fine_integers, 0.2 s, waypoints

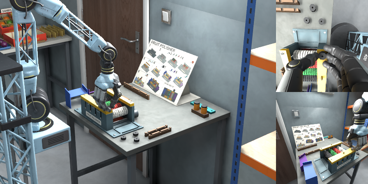R 399 -110 141, 0 1 -100, -100 6 1, 21, tips 0 -21 176, 30 13 176, 0 23 179, -30 13 176. Base. Camera -761 -1801 1104, 57 72 -40, 78 -62 0
39878,-10968,14101,-21498,22866,153,2089,0,-2142,17565,3034,1328,17618,0,2277,17910,-3034,1328,17618,0,0,0

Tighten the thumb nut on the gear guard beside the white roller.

39846,-11023,14170,-21038,23319,161,634,0,-1152,17203,3034,1292,17603,0,1281,17574,-3034,1294,17604,-3,0,3
